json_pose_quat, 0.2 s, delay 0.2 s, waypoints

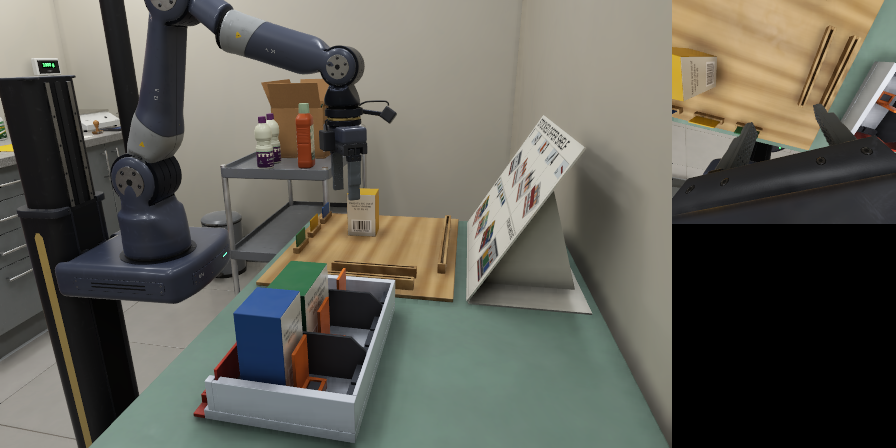R 497 -22 1021, 0 -1 -100, 52 -86 1, 77. Base. Camera 668 -911 1254, -20 93 -32, 98 20 -3
{"arm": {"position": [0.497, -0.022, 1.021], "rotation": [0.003, 0.963, 0.268, 0.000], "gripper": 0.077}, "base": [0.000, 0.000, 0.000]}

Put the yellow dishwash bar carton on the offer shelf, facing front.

{"arm": {"position": [0.501, 0.092, 1.020], "rotation": [-0.001, 0.995, 0.096, -0.001], "gripper": 0.078}, "base": [0.001, 0.000, 0.000]}
